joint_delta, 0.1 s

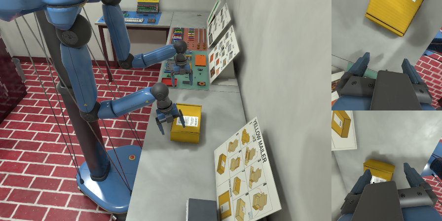R joints -9 -9 123 -1 -99 80, 421 -166 960, 26 2 -97, -91 -32 -25, 94. L joints 4 0 114 9 -109 -77, 443 207 956, 9 -14 -99, -97 -23 -6, 94. Torso joints 781. Base. Camera 478 -954 1773, -9 74 -66, 99 11 0

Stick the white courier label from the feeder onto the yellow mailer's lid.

R521485516494501466500 L501498514478483512500 B500500500
